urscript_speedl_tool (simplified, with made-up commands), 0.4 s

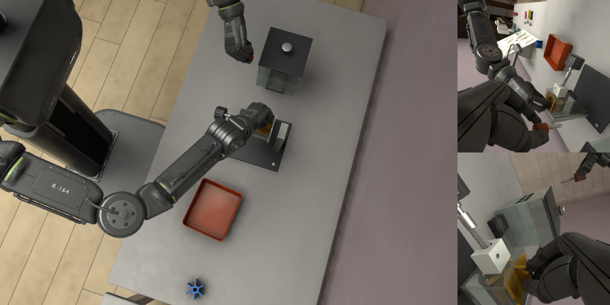R 98 1068 362, 51 86 -6, 30 -11 95, 0, tips 13 33 104, 20 45 105, 4 45 105, -8 34 49, -18 33 44. L 53 977 513, 61 77 -20, 31 0 95, 3, tips 13 -28 105, 13 -50 106, 5 -38 54, -8 -35 48, -18 -34 44. Base. Camera 1251, 0 97 25, 100 0 0

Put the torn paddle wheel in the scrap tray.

right: speedl(in_tool([-0.059, 0.013, -0.102, 0.00, 0.00, 0.00]), a=5)
right: rq_move(254)
right: set_thumb([0.000, 0.000, 0.000])
right: set_index([0.000, -0.003, 0.001])
right: set_middle([0.000, 0.000, 0.000])
right: set_ring([0.000, 0.000, 0.000])
right: set_little([-0.001, 0.002, -0.002])
left: speedl(in_tool([0.000, 0.000, 0.000, 0.00, 0.00, 0.00]), a=5)
left: rq_move(255)
left: set_thumb([0.000, 0.000, 0.000])
left: set_index([0.000, 0.000, 0.000])
left: set_middle([0.000, 0.000, 0.000])
left: set_ring([0.000, 0.000, 0.000])
left: set_little([0.000, 0.000, 0.000])
set_base([0.000, 0.000, 0.000])
